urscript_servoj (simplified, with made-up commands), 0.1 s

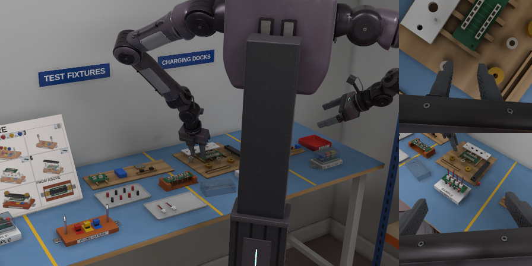R joints 1 83 -43 121 -20 21 -158, 347 -154 280, 21 83 -52, 97 -10 22, 110. L joints 29 63 -83 93 -15 -25 -97, 400 306 55, 37 -8 -93, -22 -98 0, 34. Torso joints 929. Base. Camera -1461 -111 922, 90 20 -38, 23 -97 2
right: servoj([0.0160, 1.4406, -0.7560, 2.1075, -0.3456, 0.3651, -2.7560])
right: rq_move(0)
left: servoj([0.5063, 1.1050, -1.4517, 1.6299, -0.2624, -0.4409, -1.6963])
left: rq_move(177)
set_torso([0.929])
set_base([0.000, 0.000, 0.0000])

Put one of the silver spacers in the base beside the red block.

right: servoj([0.0172, 1.4389, -0.7556, 2.1062, -0.3472, 0.3652, -2.7559])
left: servoj([0.5051, 1.1090, -1.4445, 1.6318, -0.2677, -0.4485, -1.6723])
set_base([0.000, 0.000, 0.0001])
